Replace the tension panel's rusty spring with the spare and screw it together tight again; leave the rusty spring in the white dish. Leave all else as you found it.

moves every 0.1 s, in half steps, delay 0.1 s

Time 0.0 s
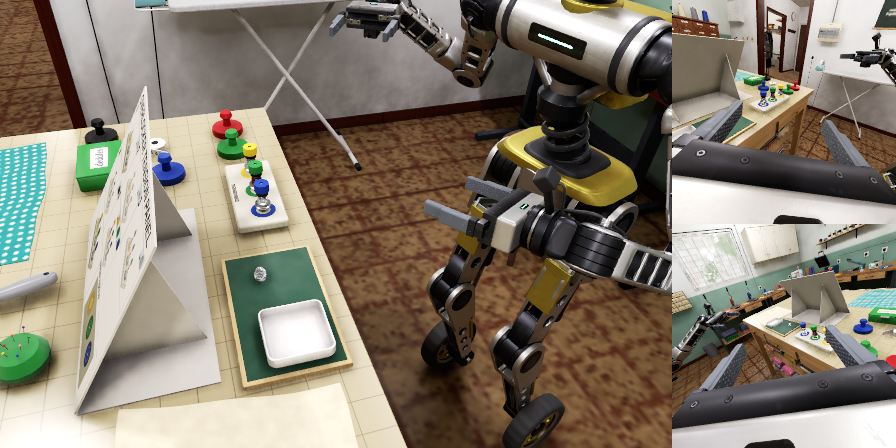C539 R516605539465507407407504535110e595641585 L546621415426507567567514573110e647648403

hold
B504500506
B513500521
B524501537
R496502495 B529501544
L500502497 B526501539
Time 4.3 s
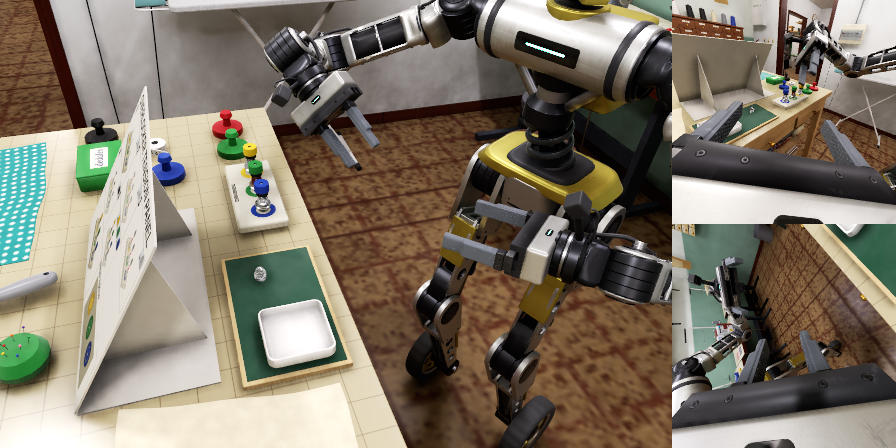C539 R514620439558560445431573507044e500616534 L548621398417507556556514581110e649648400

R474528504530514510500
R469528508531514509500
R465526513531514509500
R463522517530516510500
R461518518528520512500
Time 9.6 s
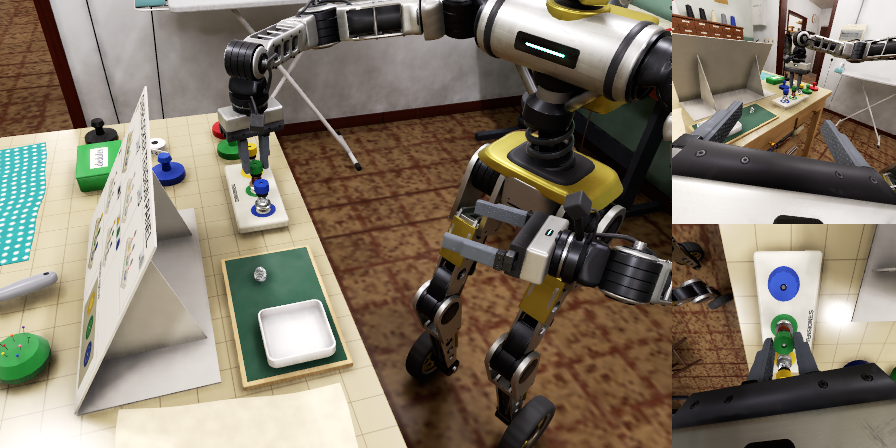C539 R465648472500600500417500444027e495600537 L548621398417507556556514581110e649648400

R500500500499392498500
R500500500499392498500
R500500500500392500500
R500500500500392500500
R500500500500392500500
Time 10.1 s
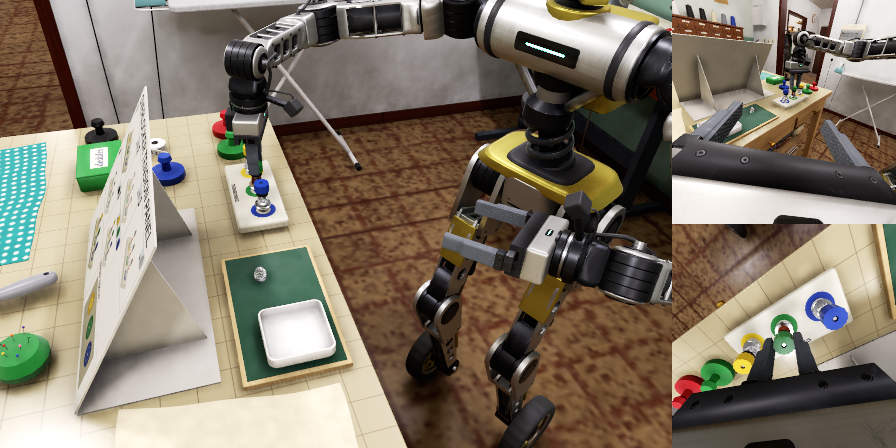C539 R465647472500600500505500400027e495599537 L548621398417507556556514581110e649648400

R500500500500392500500
R500500500499400498500
R500500500499438498500
hold
hold
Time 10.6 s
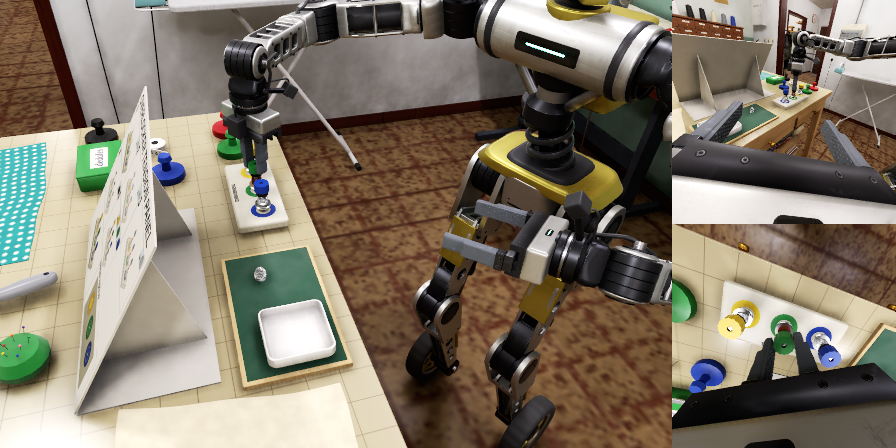C539 R465647472500600500575500434027e495598537 L548621398417507556556514581110e649648400

hold
R500500500500508500510
R500500500500524500508
R502500499499558498500
R502500499500592500500
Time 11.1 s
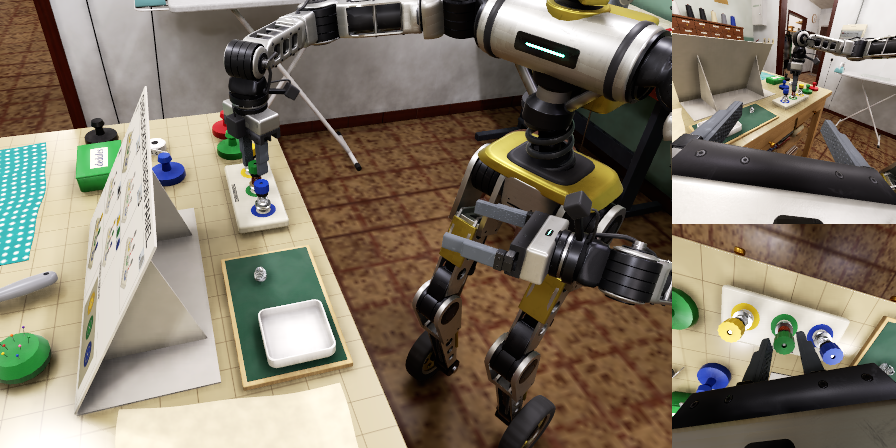C539 R465647472500600500564500424035e495598537 L548621398417507556556514581110e649648400

R500500500500606500500
R500500500500608500500
R500500500500608500500
R500502500500608500500
R500500500500610500500
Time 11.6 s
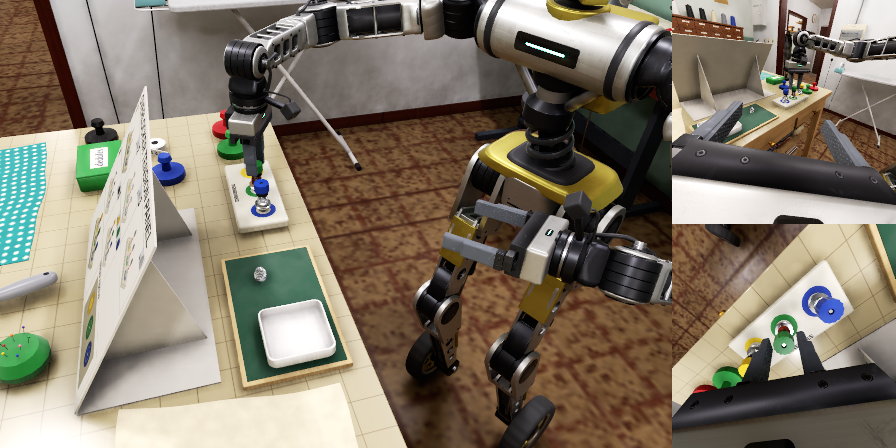C539 R465648472500600500470500405035e495599537 L548621398417507556556514581110e649648400

R500500500500610500500
R500500500500608500500
R500500500500608500500
R500500500500608500500
R500500500500608500500
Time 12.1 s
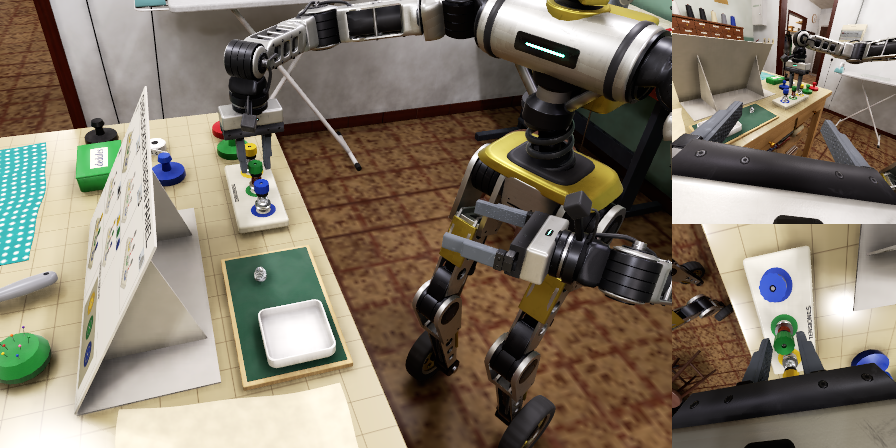C539 R465648472500600500402500478035e496601537 L548621398417507556556514581110e649648400

R500500500502610499500
R500500500502610499500
R500500500500608500500e499498498
R500500500500608500500
R500500500500608500500
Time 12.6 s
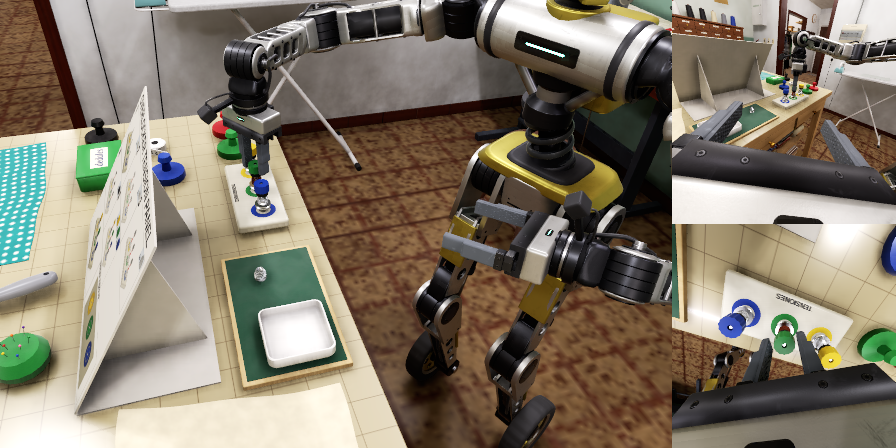C539 R465647472500600500432500573035e496602537 L548621398417507556556514581110e649648400

R500500500500608500500
R500500500500610500500
R500500500502610499500
R500500500502608499500
R500500500500608500500
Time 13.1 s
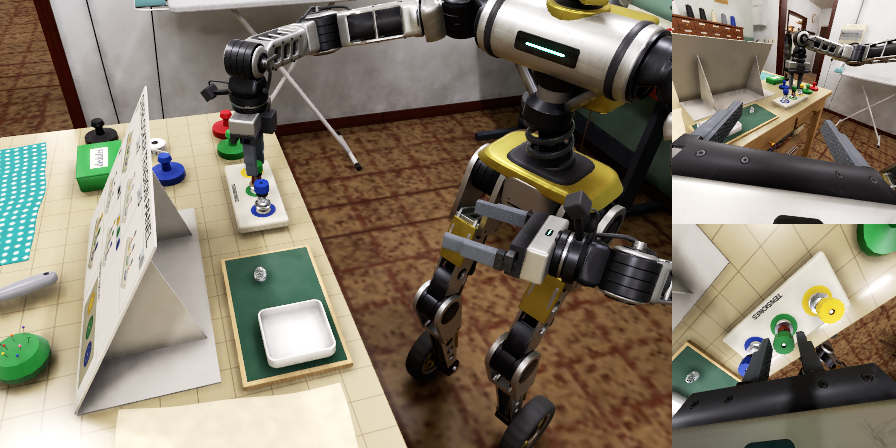C539 R465647472500600500529500596035e496603537 L548621398417507556556514581110e649648400

R500500500500608500500
R500500500502608499500
R500500500502610499500
R500500500500600500485
R500500500500554500500
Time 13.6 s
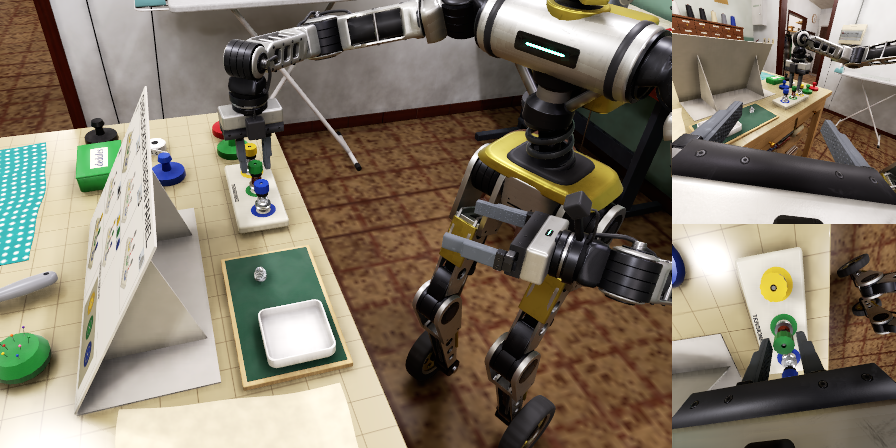C539 R465647472500600500597500524030e497606536 L548621398417507556556514581110e649648400

R500500500500498500500
R500500500500446500500
R500500500500408500500
R500500500500392500490
R500500500500390500500
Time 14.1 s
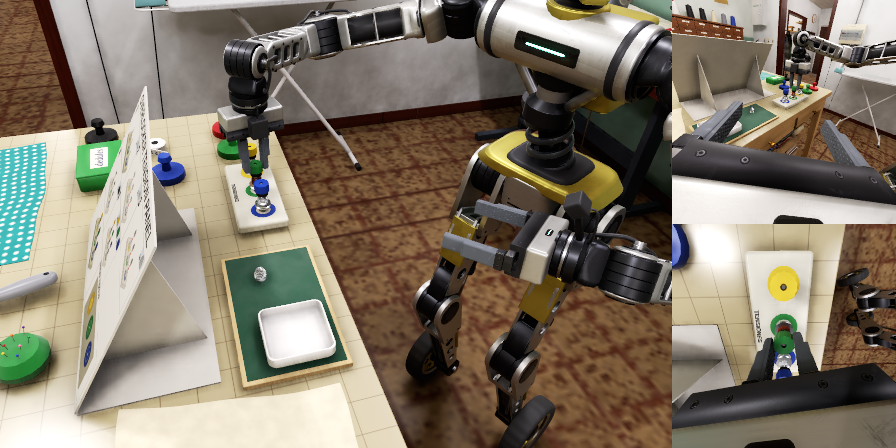C539 R465647472500600500583500556026e497605536 L548621398417507556556514581110e649648400

R500500500500392500500
R500500500500392500500
R500500500498390501500
R500500500498390501500
R500500500500392500500
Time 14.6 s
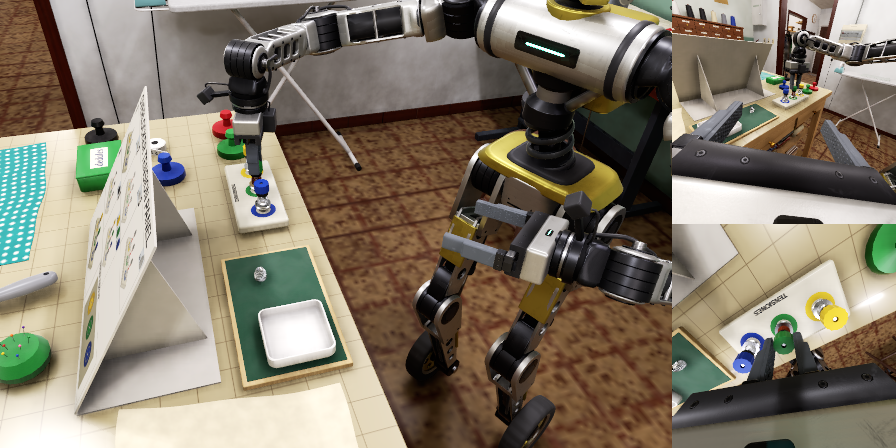C539 R465647472500600500493500600026e496603536 L548621398417507556556514581110e649648400

R500500500500392500500
R500500500500390500500
R500500500500390500500
R500500500499392498500
R500500500499392498500
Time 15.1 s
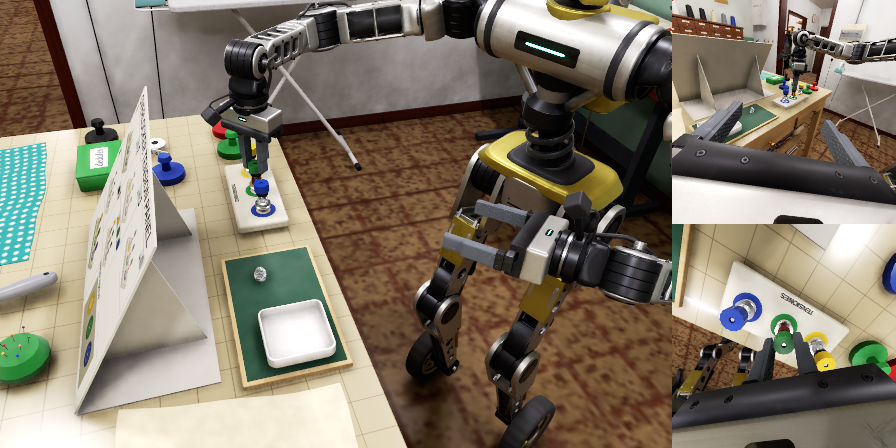C539 R465647472500600500410500544026e496601537 L548621398417507556556514581110e649648400

R500500500500390500500
R500500500499390498500
R500500500499390498500
R500500500500392500500
R500500500500392500500
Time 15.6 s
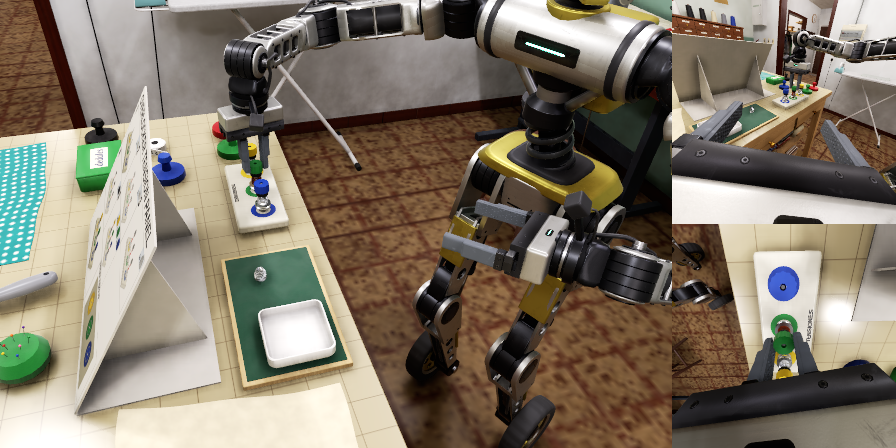C539 R465647472500600500417500445026e496600537 L548621398417507556556514581110e649648400

R500500500499390498500
R500500500500390500500
R500500500500392500500
R500500500500392500500
R500500500500390500500
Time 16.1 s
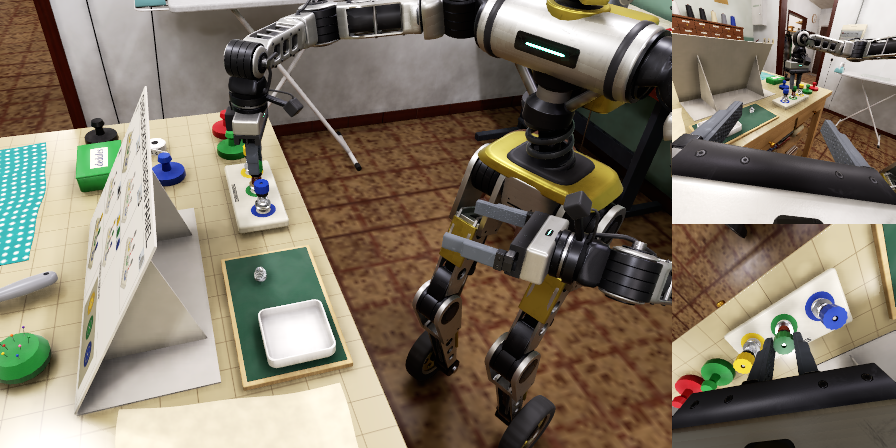C539 R465647472500600500505500400026e495599537 L548621398417507556556514581110e649648400

R500500500499390498500
R500500500499398498500
R500500500500438500500
R500500500498478501500
hold
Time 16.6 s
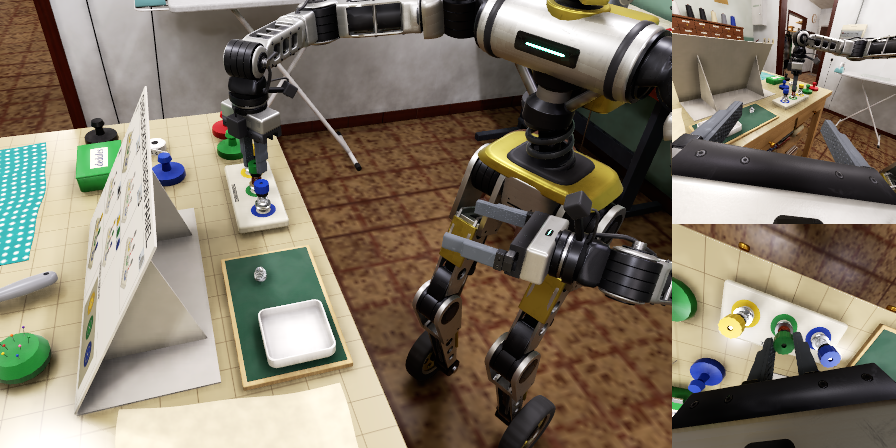C539 R465647472500600500575500434026e495598537 L548621398417507556556514581110e649648400

R500500500500500500500
R500500500500502500510
R500500500500510500509
R500500500500524500500
R500500500500558500500
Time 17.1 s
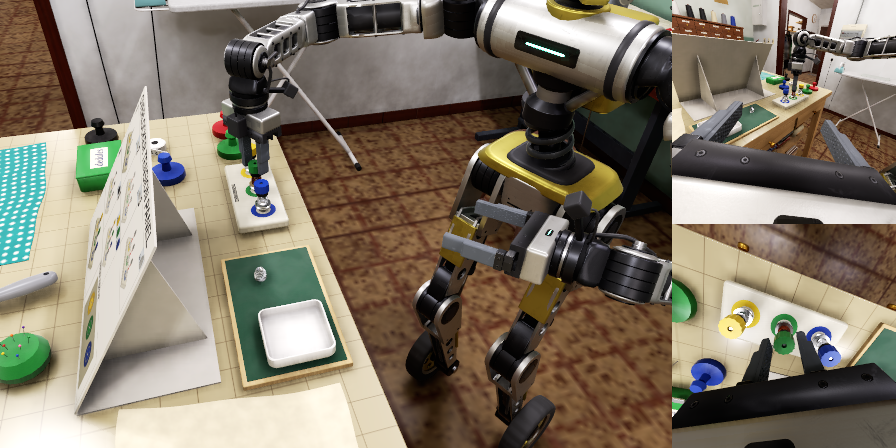C539 R465647472500600500574500433035e495598538 L548621398417507556556514581110e649648400

R500500500500590500500
R502500499500606500500
R502500499500610500500
R500500500500610500500
R500500500499608498500
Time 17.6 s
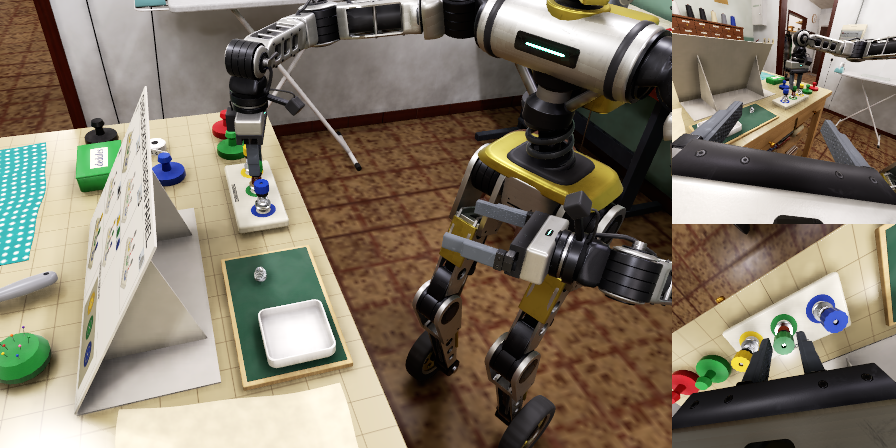C539 R465647472499600500491500400035e495599537 L548621398417507556556514581110e649648400

R500500500499608498500
R500500500500610500500
R500500500502610499500
R500500500502608499500e500498500
R498500501500608500500
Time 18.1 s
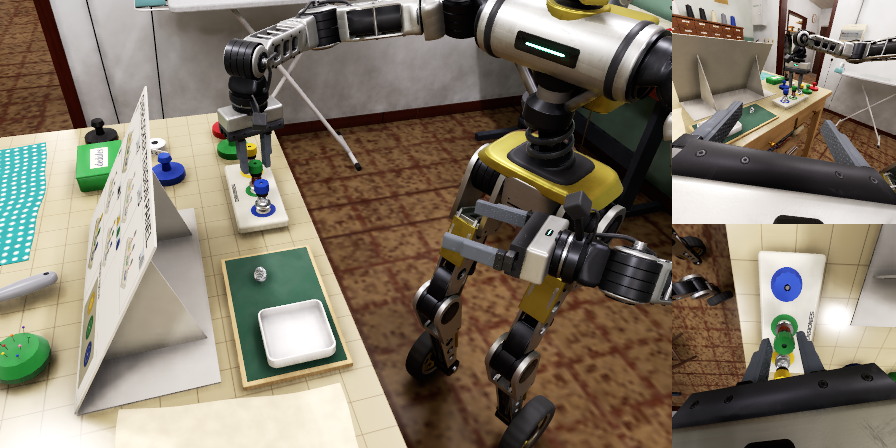C539 R465647472500600500409500458035e496600537 L548621398417507556556514581110e649648400

R498500501500610500500
R501502502500610500500
R500500500500608500500
R500498500502608499500
R500500500502610499500
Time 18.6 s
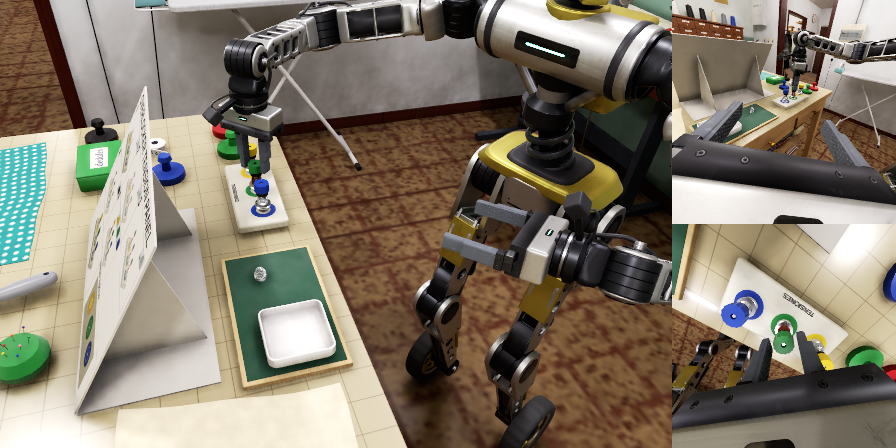C539 R465647473500600499418500557035e496601537 L548621398417507556556514581110e649648400

R500502500501610502500
R500500500501608502500
R502500499500608500500
R502500499500610500500
R500500500500610500500
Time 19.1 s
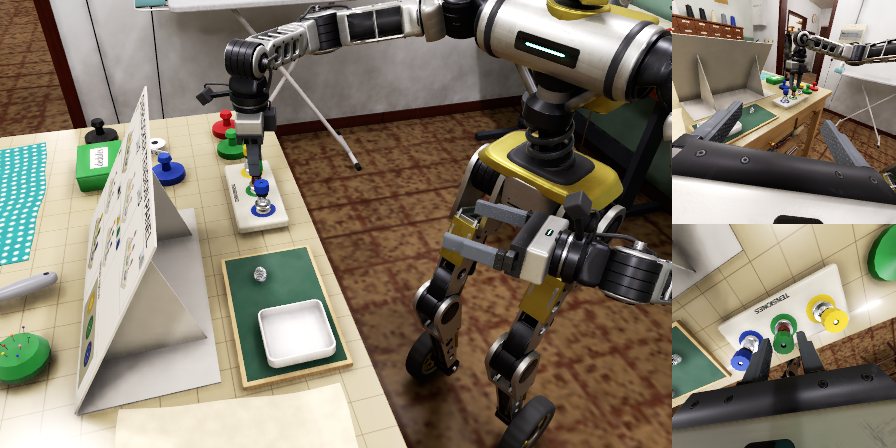C539 R465647473500600500497500600035e496603537 L548621398417507556556514581110e649648400

R500500500500608500500
R500500500500608500500
R500500500502610499500
R500500500502610499500
R500500500500600500484
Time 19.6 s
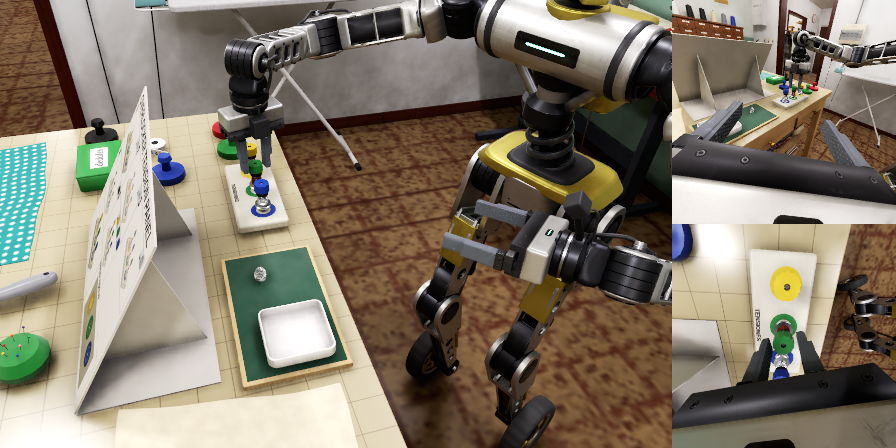C539 R465647472500600500590500543035e497605536 L548621398417507556556514581110e649648400

R500500500
R500500500500498500500
R500500500500446500500
R500500500500408500493
R500500500500394500500
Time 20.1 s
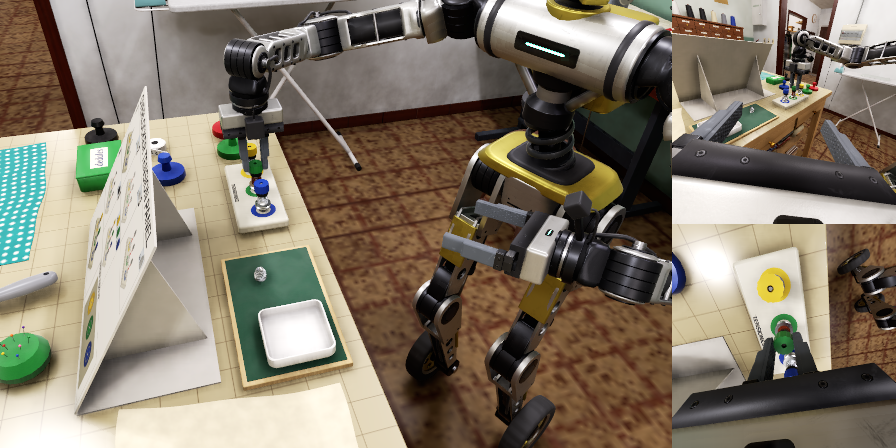C539 R465647473500600500593500538025e497606536 L548621398417507556556514581110e649648400

R500500500500392500500
R500500500500390500500
R500500500500390500500
R500500500500392500500
R500500500499392498500
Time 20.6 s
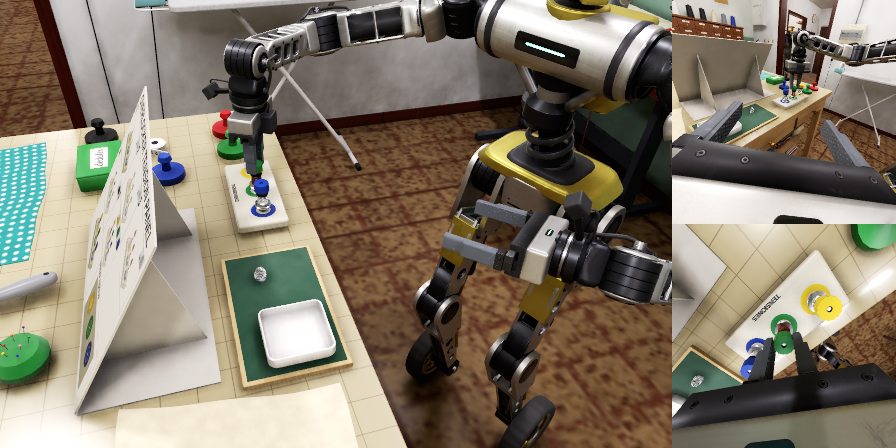C539 R465647472500600500514500599025e496604536 L548621398417507556556514581110e649648400

R500500500499390498500
R500500500500390500500
R500500500498390501500
R500500500498390501500
R500500500500392500500
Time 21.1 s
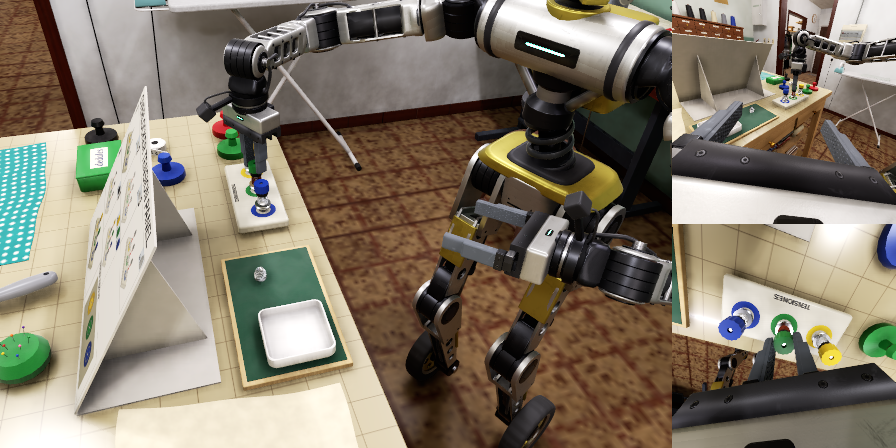C539 R465647472500600500421500562025e496602537 L548621398417507556556514581110e649648400

R500500500500392500500
R500500500500390500500
R500500500499390498500
R500500500499392498500
R500500500500392500500
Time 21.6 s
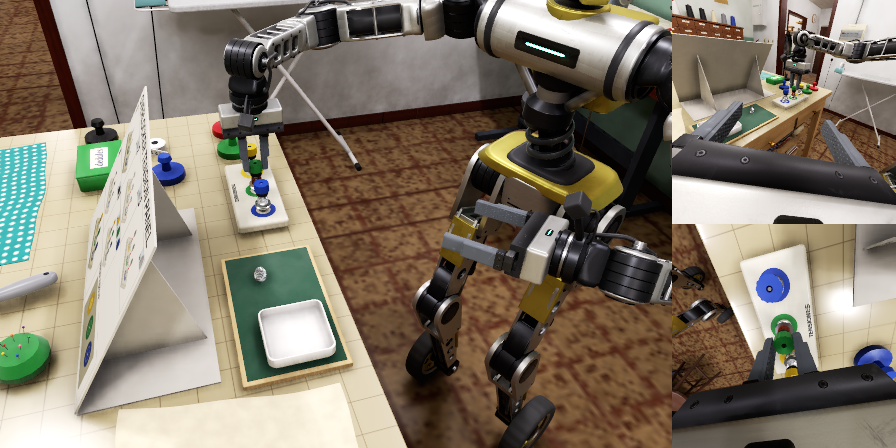C539 R465647472500600500407500463025e496600537 L548621398417507556556514581110e649648400

R500500500500390500500
R500500500500390500500
R500500500500392500500
R500500500500392500500
R500500500500390500500
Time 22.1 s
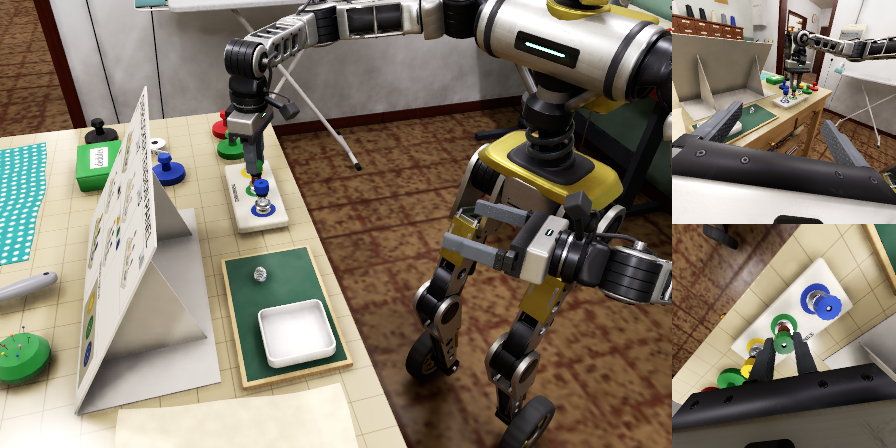C539 R465647472500600500485500401025e495599537 L548621398417507556556514581110e649648400

R500500500500390500500
R500500500500390500500
R500500500500398500500
R500500500500438500500
R500500500500478500500
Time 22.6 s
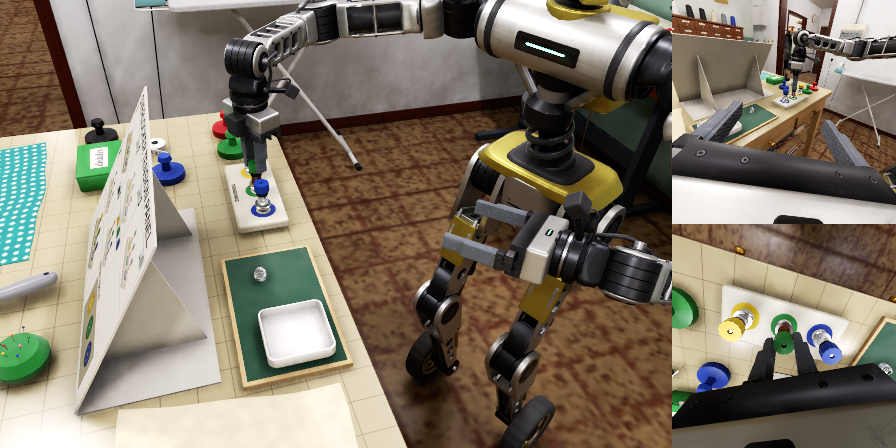C539 R465647472500600500573500432025e495598538 L548621398417507556556514581110e649648400

hold
hold
R500500500500510500510
R500500500500526500500
R500500500500558500500
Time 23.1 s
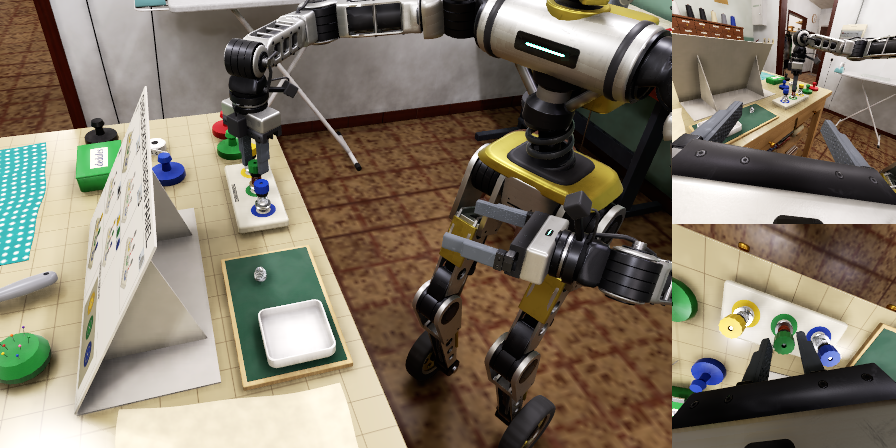C539 R465647472500600500572500431035e495598538 L548621398417507556556514581110e649648400

R500500500500592500500
R500500500500606500500
R500500500500608500500
R500502500500610500500
R500500500500610500500
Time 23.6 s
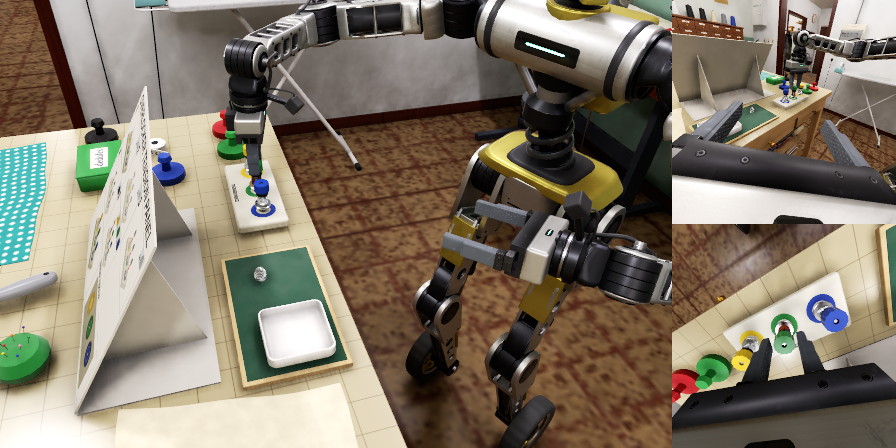C539 R465647473500600500491500400035e495599537 L548621398417507556556514581110e649648400

R500500500500608500500e499498498
R500500500500608500500
R500500500500610500500
R500500500500610500500
R500500500500608500500
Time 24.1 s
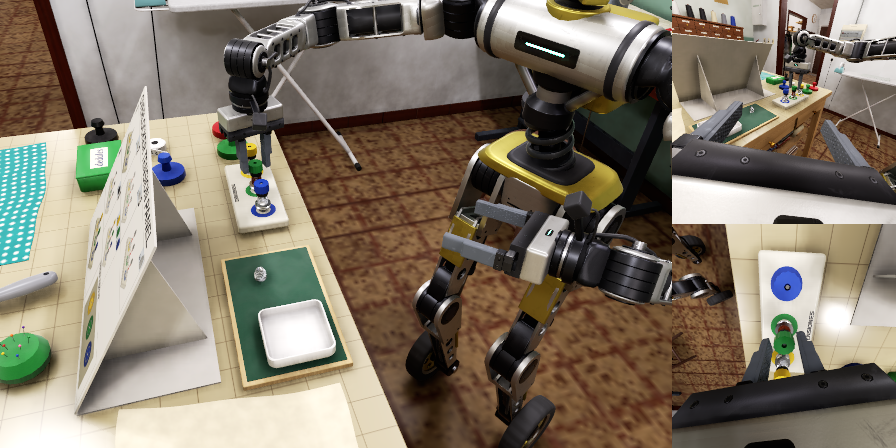C539 R465647472500600500409500458035e495600537 L548621398417507556556514581110e649648400

R500500500500608500500
R500500500500610500500
R500500500500610500500
R500500500500608500500
R500500500500608500500
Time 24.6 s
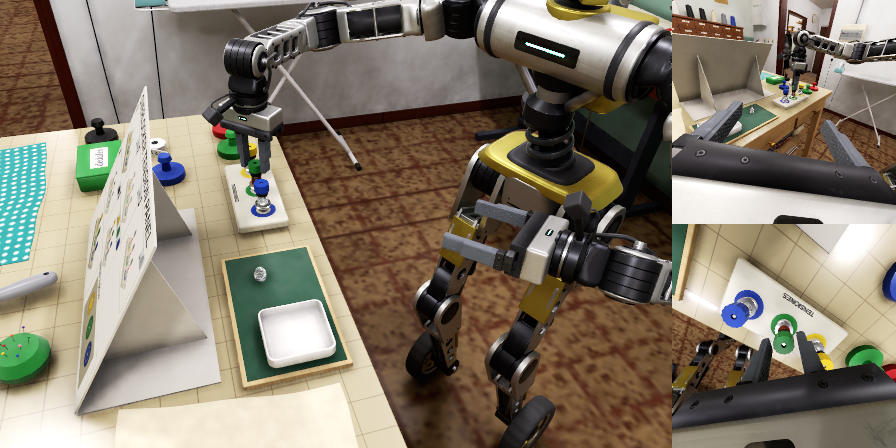C539 R465647472500600500418500557035e496601537 L548621398417507556556514581110e649648400

R500500500500610500500
R500500500502610499500
R502500499502608499500
R502500499500608500500
R500500500500610500500
